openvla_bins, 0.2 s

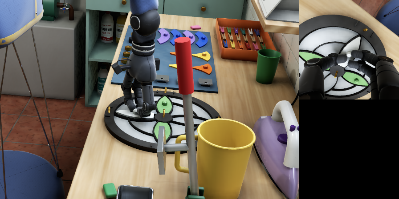R -30 32 1367, -7 88 46, -41 -45 80, 4, tips 0 -16 160, 15 14 161, -15 7 159. Base. Camera 1522, 7 -89 -46

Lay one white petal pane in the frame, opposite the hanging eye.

128 131 129 128 128 128 0 128 128 128 128 128 128 128 128 128 128 128 128
